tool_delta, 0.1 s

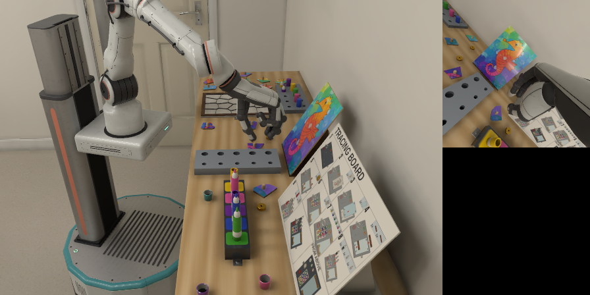R 106 575 1026, 10 99 -5, 96 -8 26, 29, tips 22 42 176, 34 92 178, 9 92 178, -14 57 94, -30 55 85. Base. Camera 766, -1 52 86, 100 2 0

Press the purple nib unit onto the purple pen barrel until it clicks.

R546528499500503487501t500500500i500500500m500500500r500500500l500500500 B500500500
